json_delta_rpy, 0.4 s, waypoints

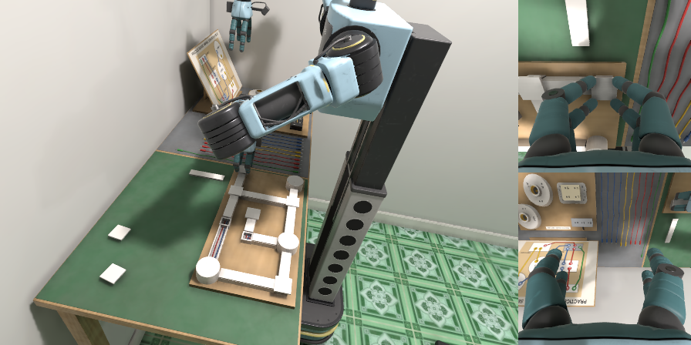R 389 -265 361, 0 0 -100, 0 100 0, 112, tips 19 -66 131, 19 66 131, -19 66 131, -19 -66 131. L 293 40 49, 0 -1 -100, -2 -100 1, 21, tips 19 18 130, 19 -19 131, -19 -18 130, -19 16 130. Base. Camera 183 839 658, 5 -79 -62, -98 -15 10

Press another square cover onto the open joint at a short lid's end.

{"right": {"position": {"x": 1.7, "y": -0.3, "z": -0.1}}, "left": {"position": {"x": 3.1, "y": 1.5, "z": 10.4}, "rotation": {"roll": 0.5, "pitch": 0.1, "yaw": 0.8}, "grip": 0.37, "thumb": {"thumb_x": -1.1, "thumb_y": 13.5, "thumb_z": 1.9}, "index": {"index_x": 0.0, "index_y": -7.7, "index_z": -0.1}, "middle": {"middle_x": 0.0, "middle_y": -11.6, "middle_z": 3.0}, "ring": {"ring_x": 0.0, "ring_y": 16.9, "ring_z": 2.0}}, "base": {"forward": 0.6, "left": -0.6, "turn_left": 0.0}}
